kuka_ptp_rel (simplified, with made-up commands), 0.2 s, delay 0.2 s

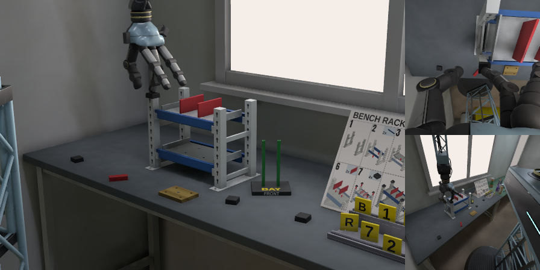R joints 21 56 -10 114 38 12 60, 551 -281 251, 1 -2 -100, -56 -83 1, 39, tips 0 -33 176, 30 125 157, 0 30 181, -30 125 157. Torso joints 783. Camera -1200 -754 604, 95 17 -27, 17 -99 -1

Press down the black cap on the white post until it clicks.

PTP_REL {A1 -0.21, A2 -1.47, A3 0.48, A4 1.00, A5 -1.08, A6 0.30, A7 -1.43}
GRIP(42.3)
SET_middle({middle_x 0.0, middle_y -6.2, middle_z -3.9})
